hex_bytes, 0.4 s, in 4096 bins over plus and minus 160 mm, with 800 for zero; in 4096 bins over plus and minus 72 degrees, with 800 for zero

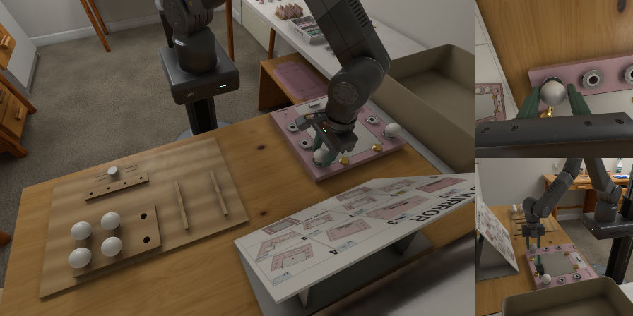R 213 490 363, 0 100 0, -31 0 95, 44. Base. Camera 553, -2 81 59, 100 3 0

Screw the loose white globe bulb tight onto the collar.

7F97FC7FC802809241999800800800
